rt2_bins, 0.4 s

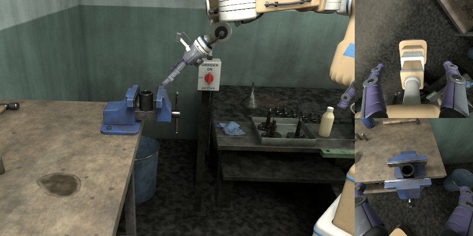R 278 -656 1071, 48 -53 -70, -77 -63 -6, 126, tips 0 -101 126, 0 102 129. L 284 -25 1159, 0 0 -100, 0 -100 0, 126, tips 0 75 146, 0 -74 147. Camera 957 83 1400, -64 -64 -43, -72 70 3

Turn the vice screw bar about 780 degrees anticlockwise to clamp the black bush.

0 67 146 116 143 102 89 0 128 128 128 128 128 128 128 127 128 128 128 128 0 128 128 128 128 128 128
